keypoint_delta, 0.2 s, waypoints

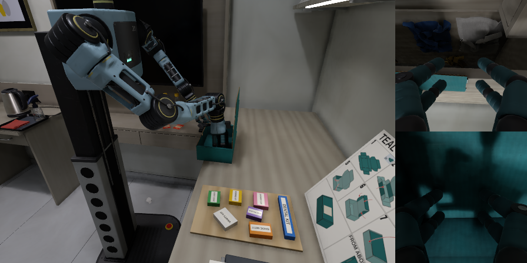R 98 511 826, 17 98 -4, 24 0 97, 49, tips 19 -33 131, 19 33 131, -19 33 131, -19 -33 131. L 37 520 1128, 54 82 -17, 25 4 97, 44, tips 19 30 131, 19 -30 131, -19 -30 131, -19 30 131. Base. Camera 1389, -1 46 89, 100 2 0

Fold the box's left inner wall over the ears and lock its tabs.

R500512500500499495502499504t500500500i500500500m500501500r500500501 L502534510502500506500500497t500500500i500500500m500500500r500501500 B500500500
